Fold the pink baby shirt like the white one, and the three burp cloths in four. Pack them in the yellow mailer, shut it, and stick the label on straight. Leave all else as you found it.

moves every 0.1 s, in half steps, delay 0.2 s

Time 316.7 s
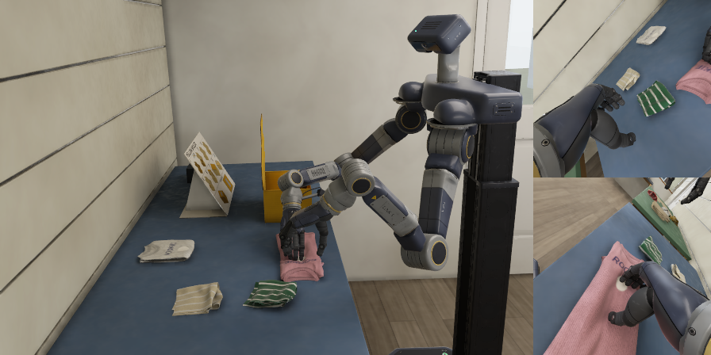C516 R521677631499600495499495400064t514507624i521586626m504586626r487587621l472589609e573632713 L521635545491600503595509472059t515490624i521416625m504416625r488415621l472413609e597643550

R503506497497502499500t501514499i500494499m500496499
R503506497t501514499i500494499m500496499r500497500l500498500
R503506497t501512499i500493500m500494500r500496500l500496500
R503506497t501510499i500493500m500494500r500494500l500494500
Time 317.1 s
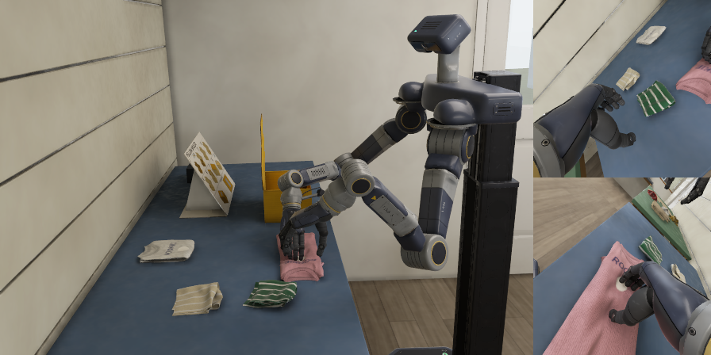C516 R521677630500600495499495400054t515513624i521583626m504583625r487581621l472583609e573632712 L520635545491600503595509472059t515490624i521416625m504416625r488415621l472413609e597643550

R503506497t500508499i500493500m500494500r500494500l500494500
Rt500504500m500495500r500494500l500494500
R502504499t499500500i500496500m500496500r500495500l500495500
R503504501t500498501m500497500r500495500l500495500
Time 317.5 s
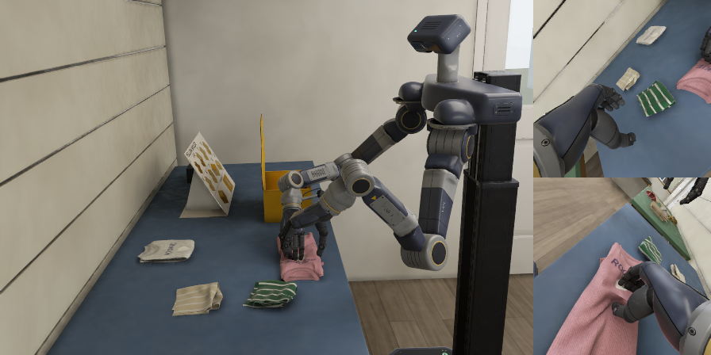C516 R521677629500600494499494400033t516527623i521575625m504576625r487574622l472576609e573632712 L520635545491600503595509472059t515490624i521416625m504416625r488415621l472413609e597643550

R503504503500500500500m500497500r500496500
Rt500498501
Rr500498500l500498500
Rr500498500
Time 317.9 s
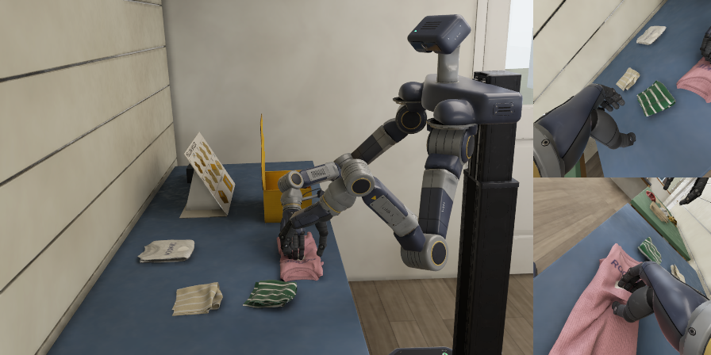C516 R521677629500600494499494400031t516526623i521573625m504573625r487569622l472571609e573632712 L520635545491600503595509472059t515490624i521416625m504416625r488415621l472413609e597643550

Rm500499500l500498500
L501498504
Rt500497500r500499500
hold
L501498502
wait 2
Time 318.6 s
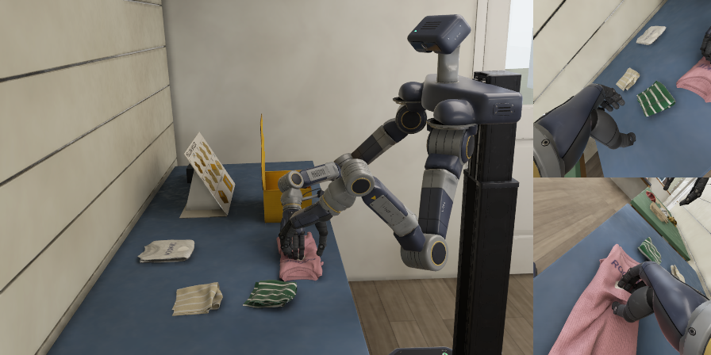C516 R521677629500600494499494400031t515525623i521572625m504571625r487566622l472568609e573632712 L520635545491600503595509472059t515490624i521416625m504416625r488415621l472413609e597642550

R503506501500500500500r500501500l500501500
R502506499t500497501i500501500m500501501r500503500l500503500
R502504499497500499500t500496501m500502501r500506500l500507500
R501504497t500498500i500501500m500501500r500503500l500503500
R503506497t499498501i500499500r500503500l500502500
R503506497t499501500i500497500m500497500r500499500l500498500
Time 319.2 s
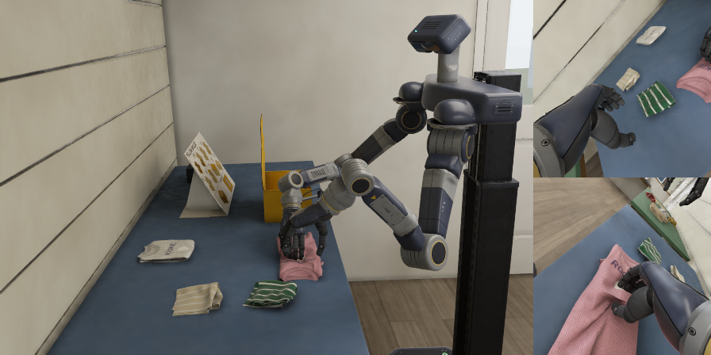C516 R521677628500600492499492400033t516524624i521572625m504572625r487571622l472573610e573632711 L520635545491600503595509472059t515490624i521416625m504416625r488415621l472413609e597642550

R503506497498500501500t500504500i500499500m500499500r500496500l500496500
R503506497t500509499i500497500m500498500
R503506497497500499500t501513497i500495499m500498499r500496500
R502506495497500499500t501512498i500495499m500497500l500498500
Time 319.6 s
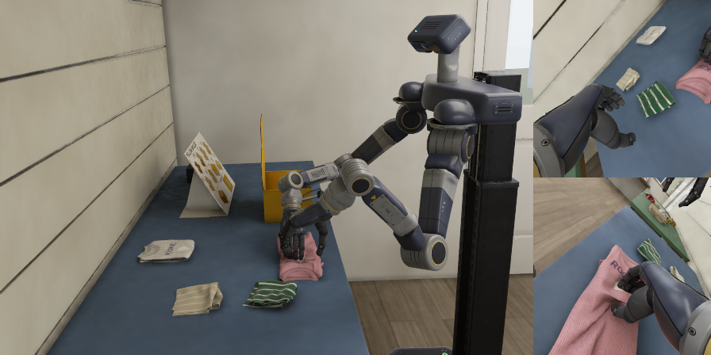C516 R521677627500600492499492400031t515524624i521570625m504570625r487569622l472571610e573632711 L520635545491600503595509472059t515490624i521416625m504416625r488415621l472413609e597642550

R502506495496500499500i500495499m500497500r500498500l500497500
R503504497t500505499r500498500
R504502499498502501500t500504499i500497500m500498500r500497500l501497500
R503502497498502501500t500504499i500497500m500498500r500497500l501497500
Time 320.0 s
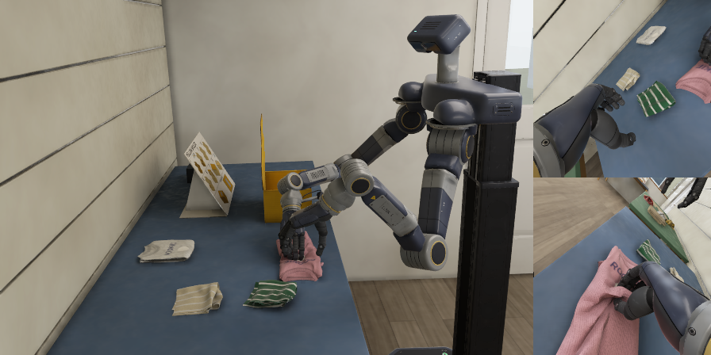C516 R521677626500599489499489401015t516535622i521565624m504566624r487566622l472567610e573633710 L520635545491600503595509472059t515490624i521416625m504416625r488415621l472413609e597642550

R503504497496500499500
R503504497496500499500t500504499i500497499m500498500r500498500l500498500
R501502497496500499500i500497499r500498500
R501502497494500500500t500504499l500499500
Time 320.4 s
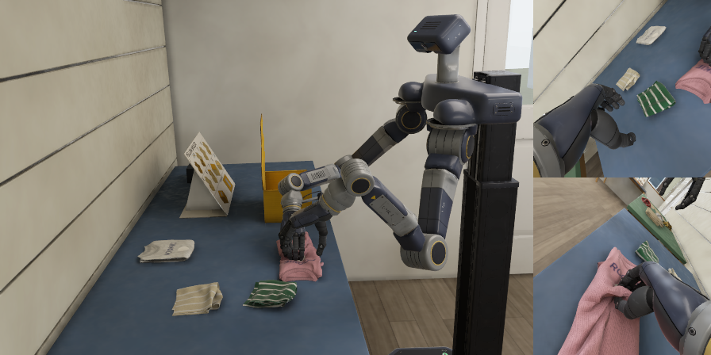C516 R521677625500599487499487401012t516537622i521563624m504564624r487562622l473564610e574634710 L520635545491600503595509472059t515490624i521416625m504416625r488415621l472413609e597642550

R504504499494500500500i500497500m500499500
R503502501494500500500t500504499r500499500l500499500
R503502501
Rm500498500l500499500
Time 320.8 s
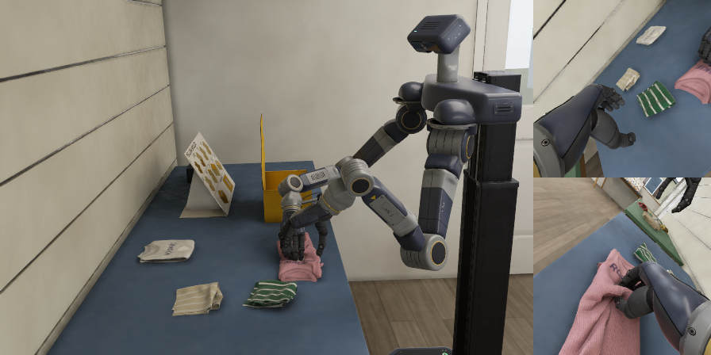C516 R521677624500599483499483401009t516538621i521562624m504563624r487561622l473563610e575635710 L520635545491600503595509472059t515490624i521416625m504416625r488415621l472413609e597642550

Rt500504499i500497499r500499500
Rl500499500
Rr500499500
R503500503i500497499
Rt500504499
R503500501l500499500
R503496501t500504499r500499500
R503492501m500498499
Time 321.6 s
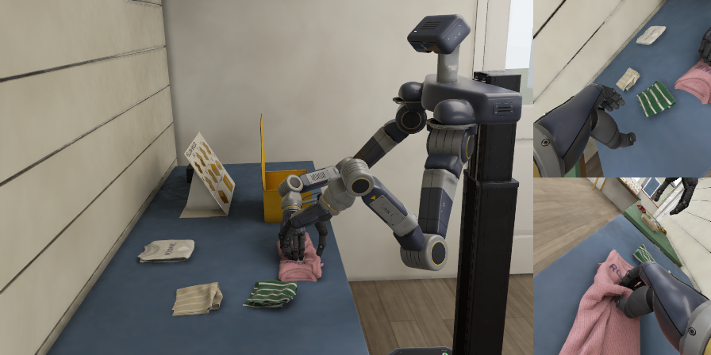C516 R521677624500598482499482402008t516539622i521561624m504562624r487559622l473561610e576635710 L520635545491600503595509472059t515490624i521416625m504416625r488415621l472413609e597642550

R502486499t500505499i499497500m500498500
R501482497e493490504
R501480497498500501500i500496499e491488503
R501478497t500505498i500495498m500497499r500498500l500499500
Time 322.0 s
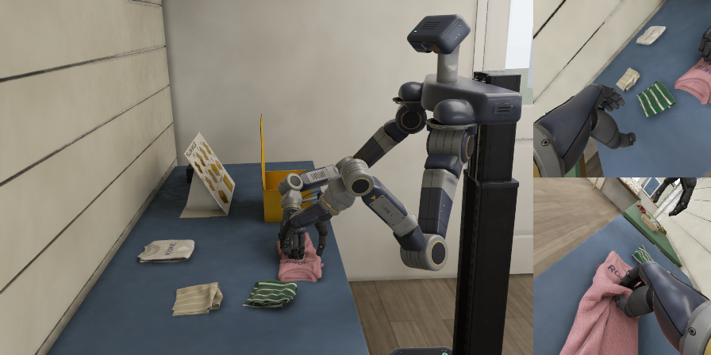C516 R521675623500598482499482402007t516539622i521561625m504562625r487559622l473561610e575634710 L520635545491600503595509472059t515490624i521416625m504416625r488415621l472413609e597642550

R504474492t501506498l500498500
R502468487i500496499
R501464485
R502466487
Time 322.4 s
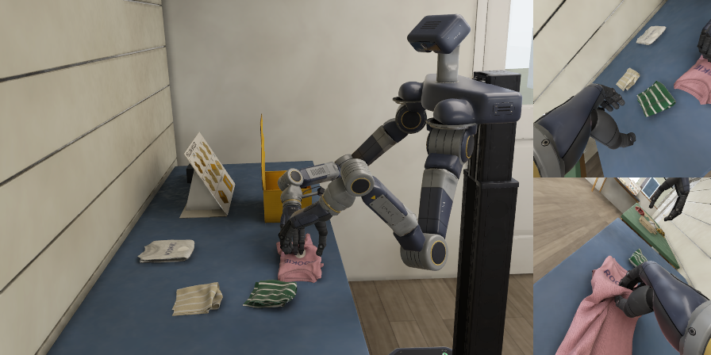C516 R521669622500598481499481402006t516539622i521560624m504561625r487557622l473559610e573632710 L520635545491600503595509472059t515490624i521416625m504416625r488415621l472413609e597642550

R504478492
R502492499m501497499
hold
hold
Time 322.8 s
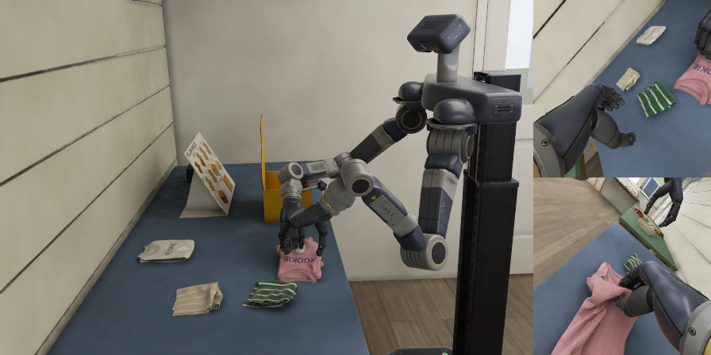C516 R521665619500598481499481402006t516539622i521560625m504561625r487557622l473559609e571630710 L520635545491600503595509472059t515490624i521416625m504416625r488415621l472413609e597642550

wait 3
R501500504i500495499
hold
hold
Rr500499500
R503498501
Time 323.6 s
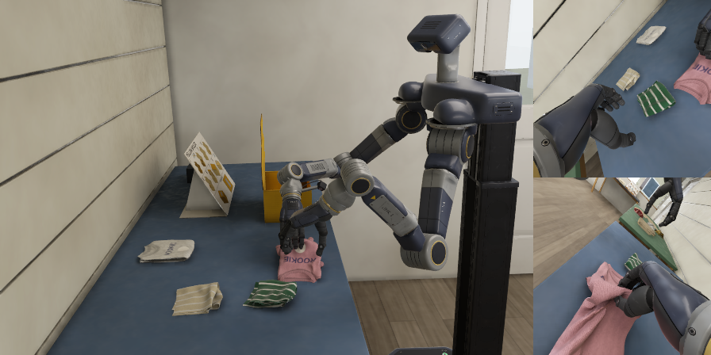C516 R521665620500598481499481402006t516539622i521560625m504560625r487557622l473559609e571630710 L520635545491600503595509472059t515490624i521416625m504416625r488415621l472413609e597642550

R503490497
R502476487502500499500
R502466480504500501500
R500466477
R502466476502500499500t500507498
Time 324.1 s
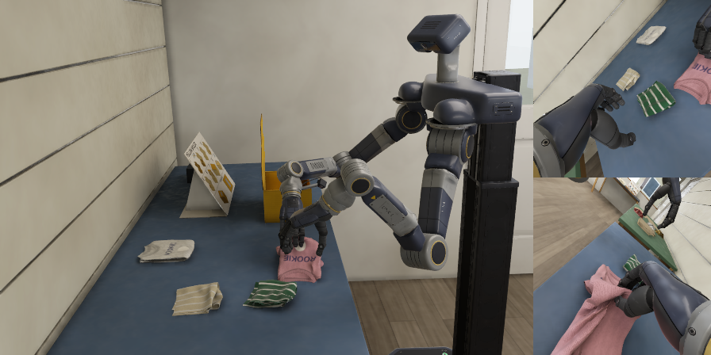C516 R521661617500599483499483401006t516539622i521560625m504560625r487556622l473559609e569628708 L520635545491600503595509472059t515490624i521416625m504416625r488415621l472413609e597642550

R502468476502500499500
R502468474503500501500l500499500
R501470472503500501500m500497499
R501472472504500501500e478470478
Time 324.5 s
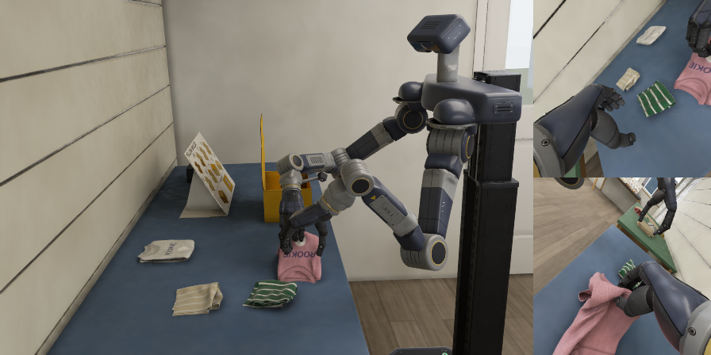C516 R521654611500599485499485401006t516539623i521560625m504560625r487556622l473558609e565624704 L520635545491600503595509472059t515490624i521416625m504416625r488415621l472413609e597642550

R500472470
R500472470502500499500i499495498
R502476470502500499500
R502478468503500501500
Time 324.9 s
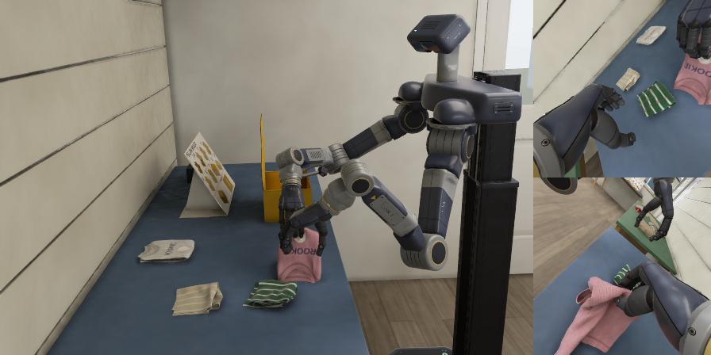C516 R520648605500599487499487401005t516539623i521560625m504560625r487556622l473558609e560618699 L520635545491600503595509472059t515490624i521416625m504416625r488415621l472413609e597642550

R501478466503500501500
R502484474
R502492489
R502496499
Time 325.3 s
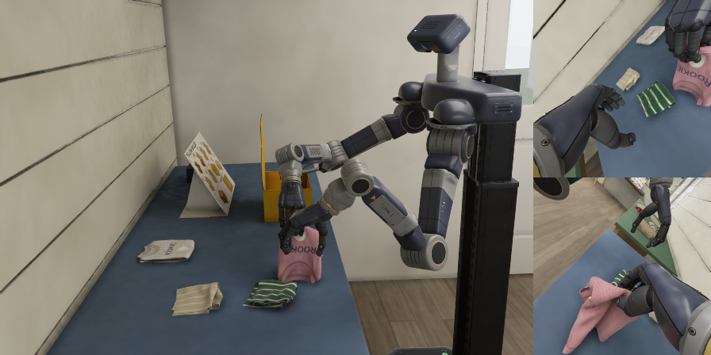C516 R520644597500599489499489401005t516539623i521560625m504560625r487556622l473558609e558614692 L520635545491600503595509472059t515490624i521416625m504416625r488415621l472413609e597642550

hold
hold
hold
hold
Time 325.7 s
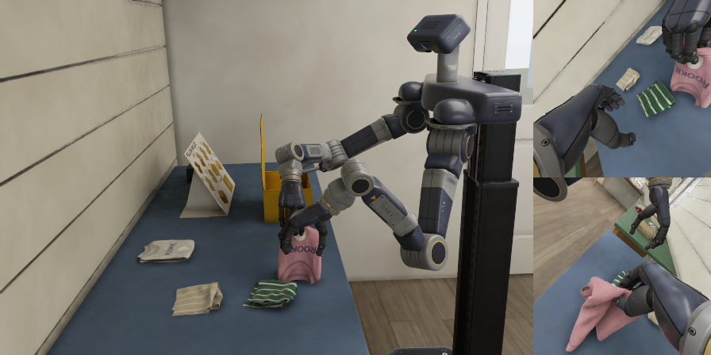C516 R520644597500599489499489401005t516539623i521560625m504560625r487556622l473558609e558613692 L520635545491600503595509472059t515490624i521416625m504416625r488415621l472413609e597642550

hold
hold
hold
hold
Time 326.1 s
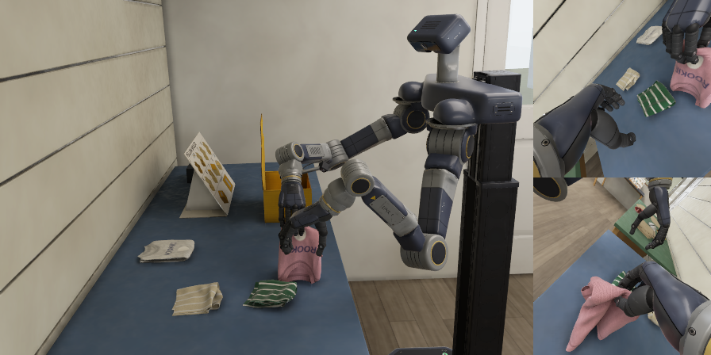C516 R520644597500599489499489401005t516539623i521560625m504560625r487556622l473558609e558613692 L520635545491600503595509472059t515490624i521416625m504416625r488415621l472413609e597642550

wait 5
L519496512494508506500t500502500i500498500m500499500r500499500l500499500
L535496522487518513500t500503500i500497500m500498500r500498500l500498500
L543496526486522515500
L543496526488522515500t500503500i500498500m500497500r500497500l500498500
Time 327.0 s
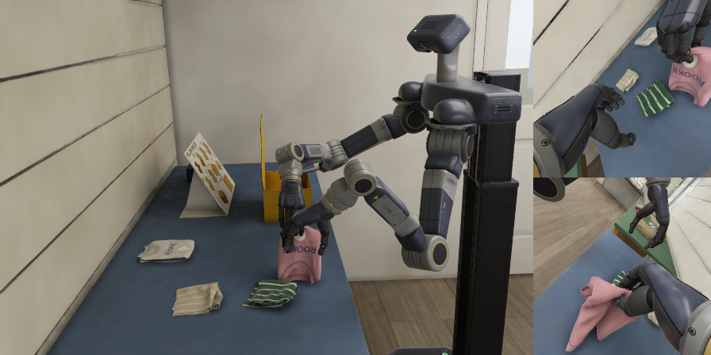C516 R520644597500599489499489401005t516539623i521560625m504560625r487556622l473558609e558613692 L523634547487599499593512465062t515492624i521415625m504415625r488414621l472411609e600645552

L539496529487522513500r500498500
L538498529487522513500t500502500i500498500m500497500r500498500l500498499
L536498532488522515500
L536498530488520515500t500502500i500497500m500498500r500498500l500496499
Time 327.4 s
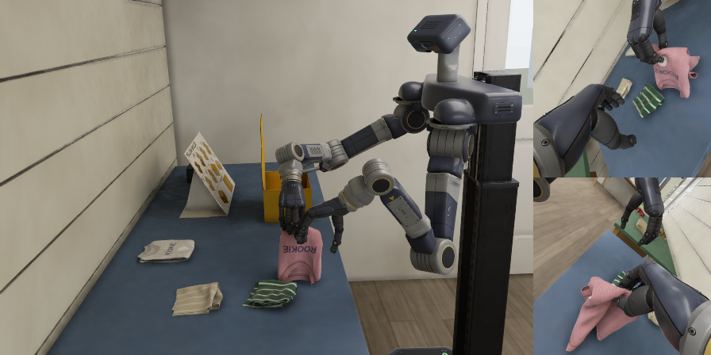C516 R520644597500599489499489401005t516539623i521560625m504560625r487556622l473558609e558613692 L531634552475597493584517449067t515494624i521413625m504412625r488412621l473412609e607649557

L534498533488522515500i500498500
L533500533487522513500t500503500i500498500m500498500r500497500l499495498
L531500536487522513500r500498500
L529500536488522515500t500503500i500498500m500498500r500498500l500497499
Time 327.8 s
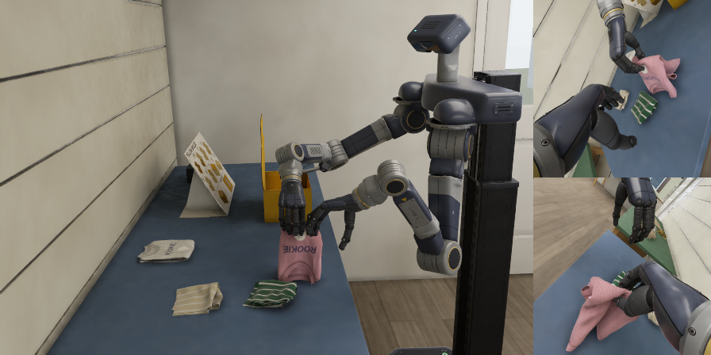C516 R520644597500599489499489401005t516539623i521560625m504560625r487556622l473558609e558613692 L538634559463592489572521434071t515496624i521410625m504410625r488410622l473409609e613653564

L528502539488522515500
L526502540487522513500t500502500i500497500m500498500r500498500l500495498
L524502540487522513500i500498500m500498500
L520502540488522515500t500502500i500498500m500497500r500497500
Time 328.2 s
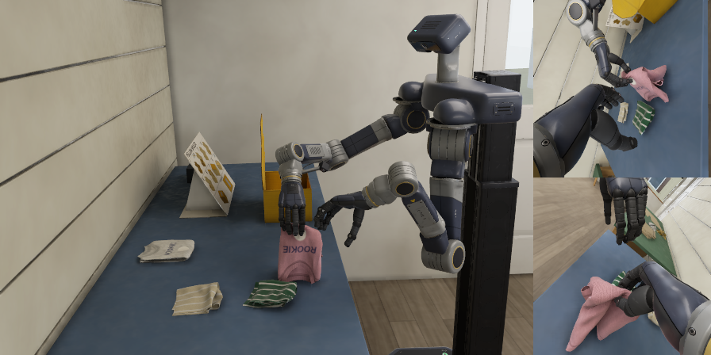C516 R520644597500599489499489401005t516539623i521560625m504560625r487556622l473558609e558613692 L544634567451586487558521421076t515499624i521408625m504408625r488407622l473407608e618656573

L518504540488522515500r500498500l499498499
L516504541488522515500t500502500i500498500m500498500r500498500l499497499
L515506543488522515500
L513506544487520513500t500502500i500498500m500498500r500498500l499496498
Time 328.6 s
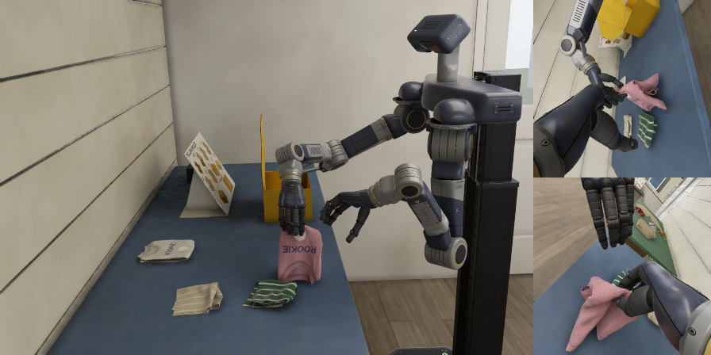C516 R520644597500599489499489401005t516539623i521560625m504560625r487556622l473558609e558613692 L547635576440579488542518411081t515501624i521406625m504405625r487405622l473406607e623657582

L510506541487520513500
L508506542488522515500t500502500i500498500m500497500r500497500l500498499
L506508542488522515500m500498500r500498500
L504508541488522515500t500502500i500498500m500498500r500498500l500495498
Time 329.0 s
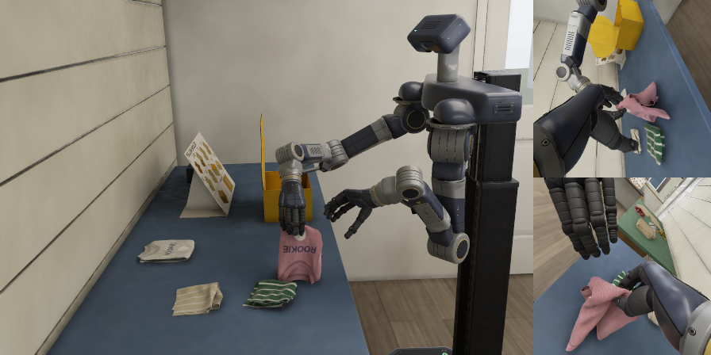C516 R520644597500599489499489401005t516539623i521560625m504560625r487556622l473558609e558613692 L548636584432572491527514405084t515503624i521404625m504403625r487403622l472405607e627657589

L499510540488522515500
L497510541488522515500t500502500i500498500m500498500r500498500l500497498
L495510542488522515500
L493510536487520513500
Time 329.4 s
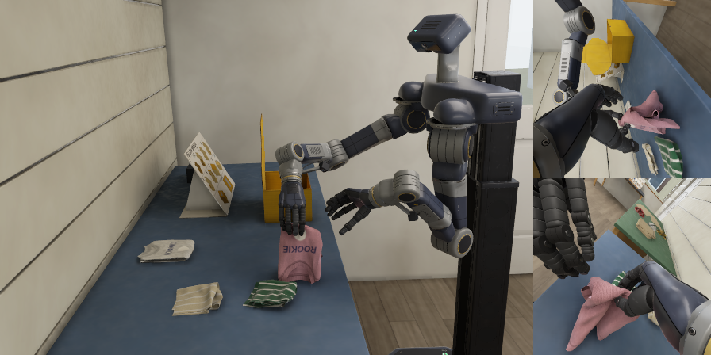C516 R520644597500599489499489401005t516539623i521560625m504560625r487556622l473558609e558613692 L548638594422562498507506400090t515506624i521401625m504401625r487401622l473401605e633656598

L497508522492512509500
hold
hold
hold
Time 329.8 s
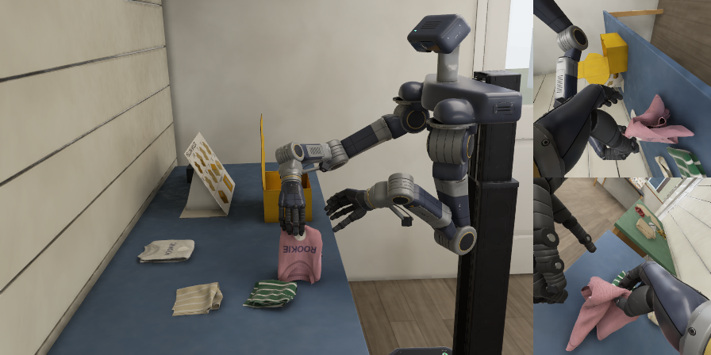C516 R520644597500599489499489401005t516539623i521560625m504560625r487556622l473558609e558613692 L546639599418557502498500400091t515506624i521400625m504400625r487400622l472400604e636655600

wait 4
L489510499
L475520500t500499500i500501500m500501500r500501500
L469522502
L469522502t500499500l500501501
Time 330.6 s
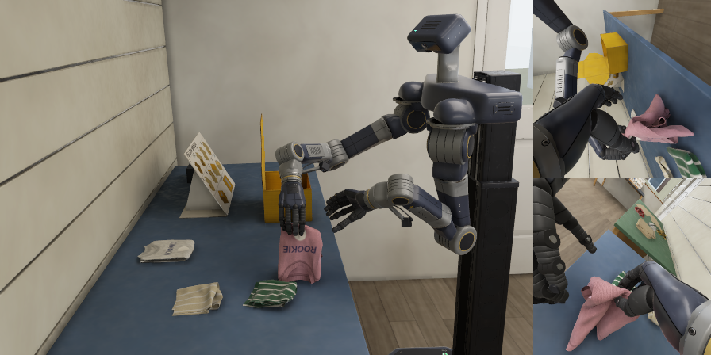C516 R520644597500599489499489401005t516539623i521560625m504560625r487556622l473558609e558613692 L545640599418557502498500400091t515506624i521400625m504400625r487400622l472400604e635655600

L472522503l500502501
L472520503t500498500m500501500r500501500l500501501
L471520502t500499500i500501500l500501501
L473520501l500499500
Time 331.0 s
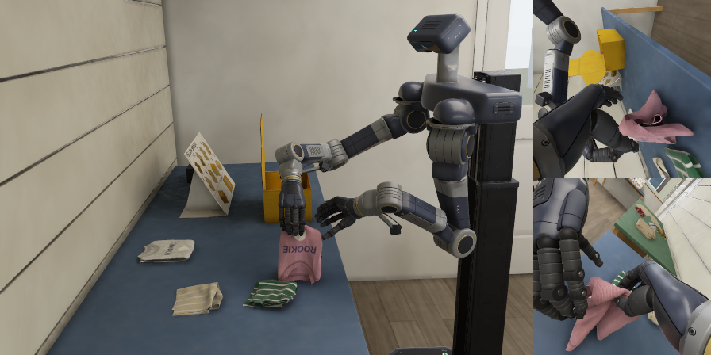C516 R520644597500599489499489401005t516539623i521560625m504560625r487556622l473558609e558613692 L537646599418557502498500400089t515505624i521401625m504401625r487400622l472402605e633656596

L484512501t500501500
L496504501
hold
Lt500497500i500502500m500503500r500503500l500502501
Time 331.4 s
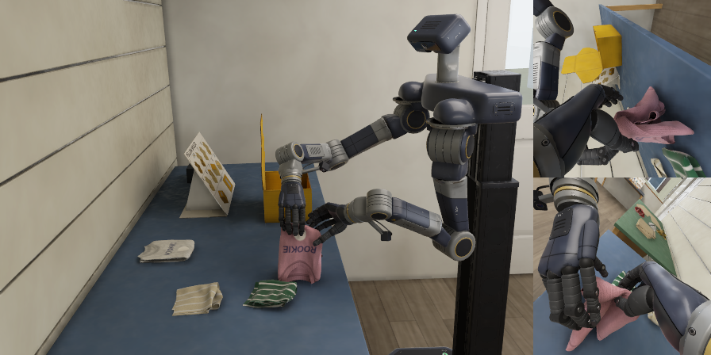C516 R520644597500599489499489401005t516539623i521560625m504560625r487556622l473558609e558613692 L532650599418557502498500400088t515505624i521402626m504402625r487401622l472401605e632656594

Lt500495501m500502500
Lt500498500m500502500l500502501
Lt500496500i500502500m500502500
Lt500499500i500503500m500504500r500503500l500503501
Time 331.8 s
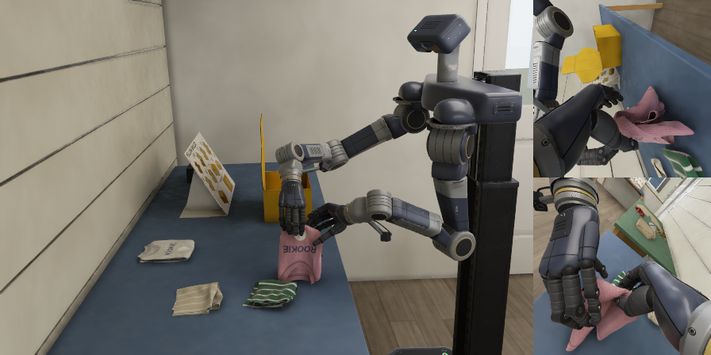C516 R520644597500599489499489401005t516539623i521560625m504560625r487556622l473558609e558613692 L532650599418557502498500400082t515501625i521404626m504404625r487404622l472403606e632656594

Lt500498500i500502500m500502500
Lt500493500i500504500m500503500
Lt500499500i500501500m500501500
Lt500495500i500503500m500503500r500503500l500502501
Lt501500500i500501500m500501500r500506500l500505502
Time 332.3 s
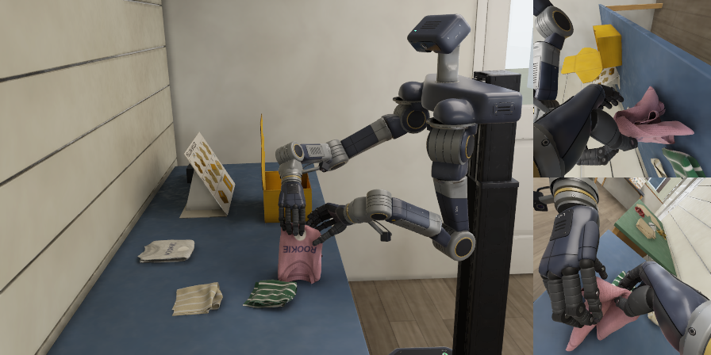C516 R520644597500599489499489401005t516539623i521560625m504560625r487556622l473558609e558613692 L532650599418557502498500400076t515498625i521407626m504407625r488407622l472406607e632656594

Lt500494500i500503500m500502500r500506500l500505502
Lt500499500i500501500r500504500l500504501
Li500503500m500504500r500501500l500501500
Lt500498500i500502500m500502500r500503500l500502500
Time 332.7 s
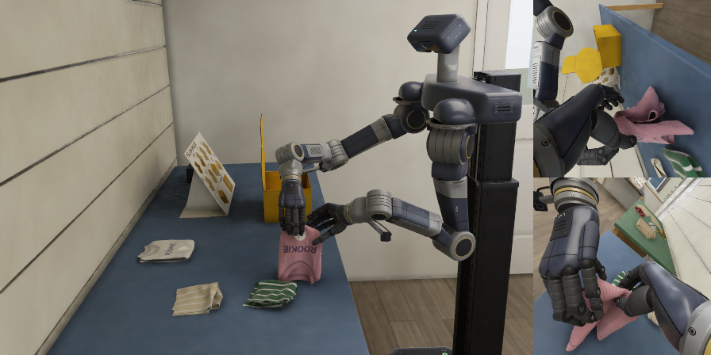C516 R520644597500599489499489401005t516539623i521560625m504560625r487556622l473558609e558613692 L532650599418557502498500400069t515493625i521410626m504409625r488412622l472410609e632656594

Lt500501500m500502500r500499500l500499500
Lt500497500i500501500r500503500l500503500
Lt500499500i500503500m500503500r500501500l500501500
Lt500498500i500501500m500501500r500503500l500503500
Lt500493500i500504500m500502500r500503500l500502500
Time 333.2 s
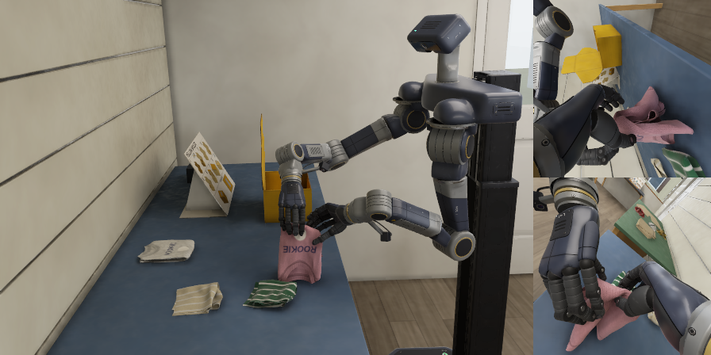C516 R520644597500599489499489401005t516539623i521560625m504560625r487556622l473558609e558613692 L532650599418557502498500400063t515492625i521414625m504413625r488415622l472414609e632656594

Lt500499500i500501500r500504500l500503500
Lt500495500i500504500m500503500l500503500
Lt500501500i500501500m499500500l500501500
Lt500496499i500502500m500501500r500501500l500501500
Lt500501500m500503500r500499500l500498500
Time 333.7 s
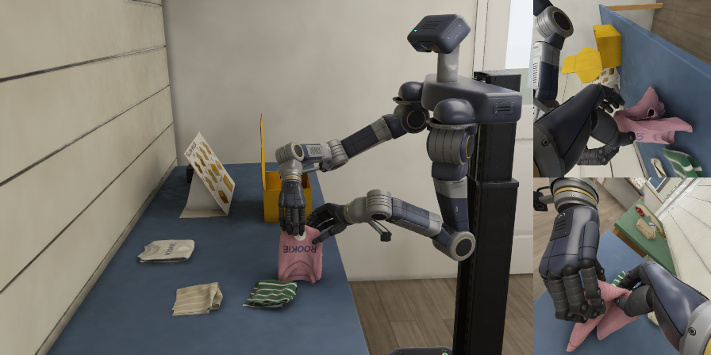C516 R520644597500599489499489401005t516539623i521560625m504560625r487556622l473558609e558613692 L532650599418557502498500400058t515488625i521416625m504415625r488419622l473417609e632656594

Lt500497500i500502500m500502500r500503500l500503500
Lt500499500i500503500m500503500r500501500l500501500
Lt500497500i500501500m500501500r500503500l500504500
Lt500493499i500504500m500502500r500503500
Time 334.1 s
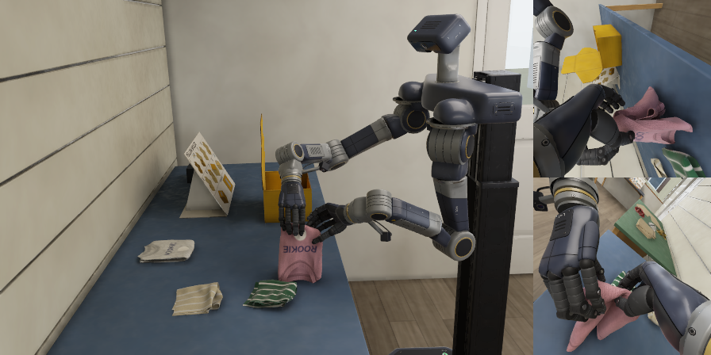C516 R520644597500599489499489401005t516539623i521560625m504560625r487556622l473558609e558613692 L532650599418557502498500400052t515485625i521420626m504418625r488421622l472419609e632656594

Lt500498500i500504500m500505500r500502500
Lt500499500
Lt500499500i500501500m500501500r500503500l500503500
Lt500493499i500503499m500500499r500504500l500504500
Lt501488498i500506499m500501499
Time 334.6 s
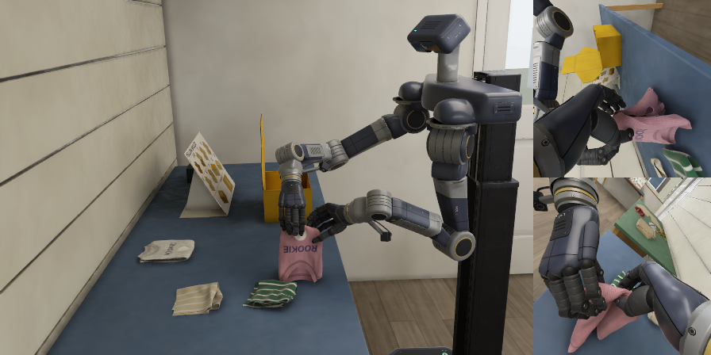C516 R520644597500599489499489401005t516539623i521560625m504560625r487556622l473558609e558613692 L532650599418557502498500400044t515482624i521423626m504422625r488423622l472421609e632656594

Lt501487498i500507499m500503500r500502500l500502500
Lm500503500r500502500l500502500
Lt500494499i500504500m500504500r500503500l500503500
Lt500495499i500504500m500504500r500504500l500504500
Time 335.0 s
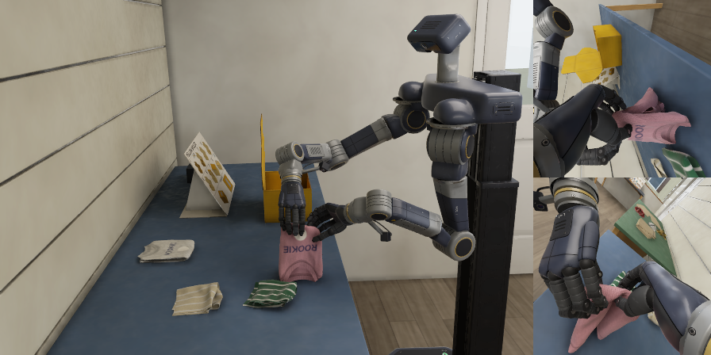C516 R520644597500599489499489401005t516539623i521560625m504560625r487556622l473558609e558613692 L532650599418557502498500400029t516470623i521430624m504424625r488427622l472425609e632656594

Li500504500m500504500r500504500l500504500
Lt500496500i500504500m500504500r500504500l500504500
Lt500496500r500503500l500503500
Li500503500m500503500r500503500l500503500
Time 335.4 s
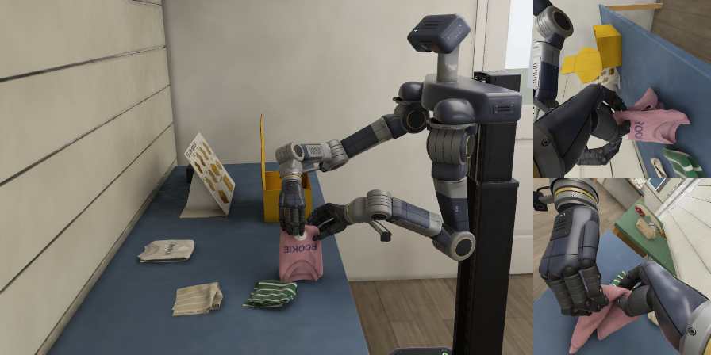C516 R520644597500599489499489401005t516539623i521560625m504560625r487556622l473558609e558613692 L532650599418557502498500400019t516465622i521434624m504428625r488431622l472429609e632656594

Lt500496499i500503499m500503500r500503500l500503500
Lt500496499i500504499m500504500r500503500l500503500
Lt500496499r500503500l500503500
hold
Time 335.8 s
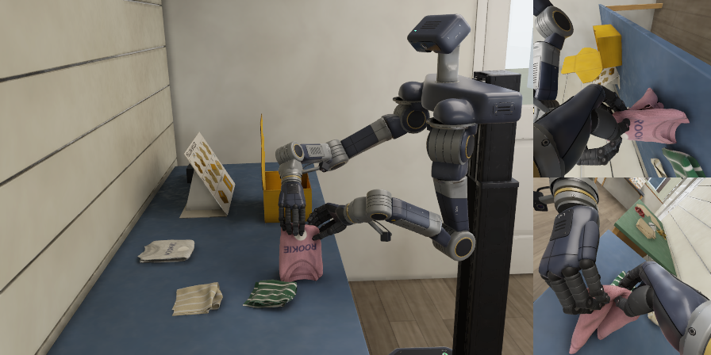C516 R520644597500599489499489401005t516539623i521560625m504560625r487556622l473558609e558613692 L532650599418557502498500400012t516462622i521438624m504432625r488435622l472433609e632656594

Lt500499500r500502500l500502500
Lt499502501i500499501r500502500
Lt499503501l500502500
Lt499504501i500499501
Lt499503501r500501500
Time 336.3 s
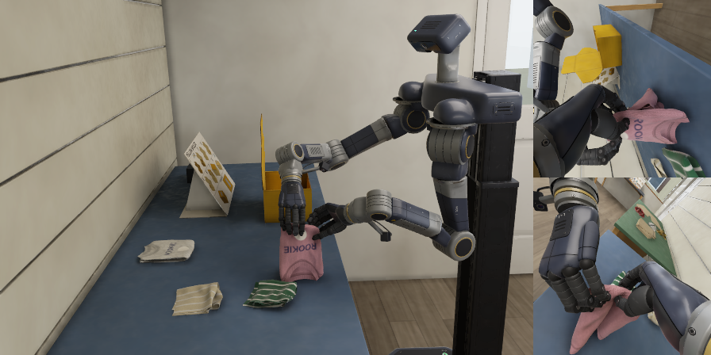C516 R520644597500599489499489401005t516539623i521560625m504560625r487556622l473558609e558613692 L532650599418557502498500400011t516462622i521439625m504434625r488439622l472437609e632656594

Lt500501501
Lt500496499i500502499m500502500
Lt501491497i500505498m500503499r500501500
Lt501491497l500501500
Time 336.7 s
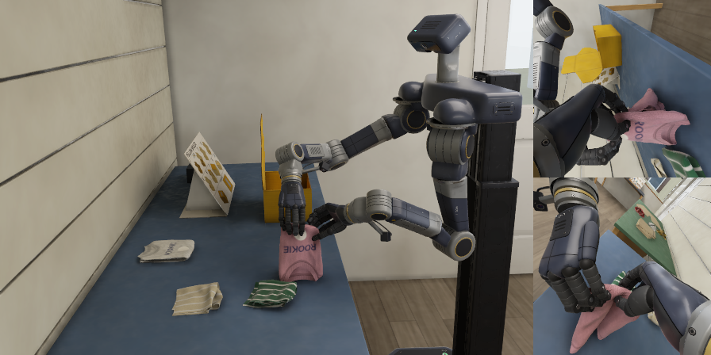C516 R520644597500599489499489401005t516539623i521560625m504560625r487556622l473558609e558613692 L532650599418557502498500400014t515465623i521438625m504434625r488439622l472438609e632656594

hold
Li500502500
hold
Lr500501500
Lm500502500
Li500503499
Ll500501500
Lt500495499r500501500
L503498501499500498500
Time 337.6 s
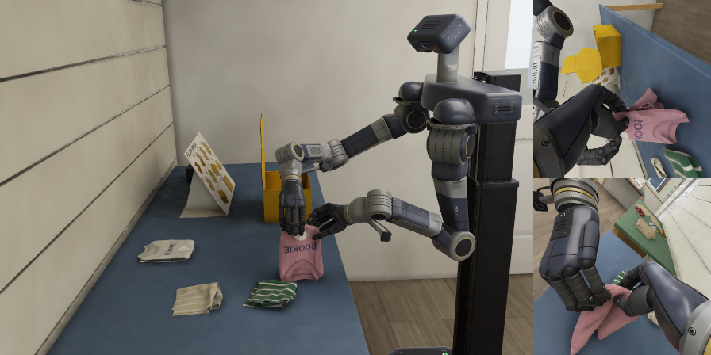C516 R520644597500599489499489401005t516539623i521560625m504560625r487556622l473558609e558613692 L532650599418557502498500400005t516459622i521442624m504437625r488440622l472439609e632656594

L504492501496500495500
L506486498493500492500t500494498i499503499m500502499r500502500
L505484496492500490500l501501500
L504484494494500489500
L507484496495500491500m500502500
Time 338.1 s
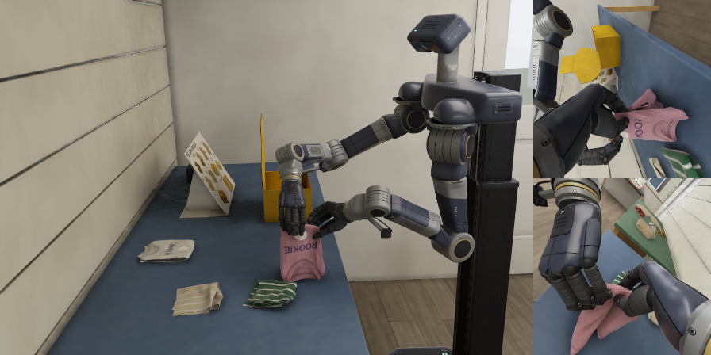C516 R520644597500599489499489401005t516539623i521560625m504560625r487556622l473558609e558613692 L533649599420560500498498400005t516459622i521442624m504437625r488441622l472440609e630657591

L507484496493500492500
L508484497492500490500e470498455
L506482498492500490500i500504499m500502499
R503492501 L505482496
